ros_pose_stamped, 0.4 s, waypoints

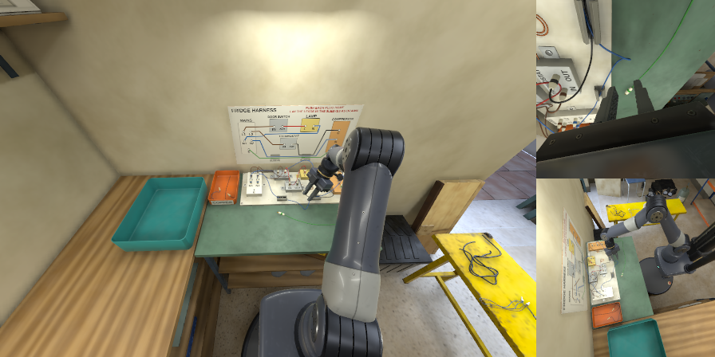R 544 -29 95, -17 40 -90, -92 -40 0, 28. Base. Head 0 45. Camera 23 153 728, 71 0 -71, 0 -100 0
pose: {position: {x: 0.5444, y: -0.0288, z: 0.0953}, orientation: {x: -0.816, y: 0.532, z: 0.188, w: 0.125}}
gripper: {position: 0.0281}
base: {forward: 0.0000, left: 0.0000, turn_left: 0.000}
head: {pan: 0.000, tilt: 0.786}

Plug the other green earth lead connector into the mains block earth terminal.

pose: {position: {x: 0.5252, y: 0.0213, z: 0.0881}, orientation: {x: -0.674, y: 0.657, z: 0.241, w: 0.237}}
base: {forward: 0.0000, left: 0.0001, turn_left: 0.000}
head: {pan: -0.003, tilt: 0.786}
